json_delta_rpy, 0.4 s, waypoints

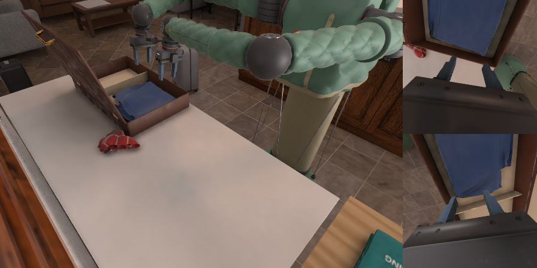R 566 -618 195, 17 3 -99, 99 -1 17, 60. L 568 -421 195, 17 -3 -98, -98 0 -17, 60. Base. Camera 1146 393 736, -52 -53 -67, -72 69 1

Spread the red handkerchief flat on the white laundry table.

{"right": {"position": {"x": 27.3, "y": 11.3, "z": 17.1}, "rotation": {"roll": 0.0, "pitch": 1.6, "yaw": -0.1}}, "left": {"position": {"x": 27.4, "y": 15.1, "z": 16.8}, "rotation": {"roll": 0.0, "pitch": 1.7, "yaw": 0.0}}, "base": {"forward": -0.1, "left": 0.0, "turn_left": -0.1}}
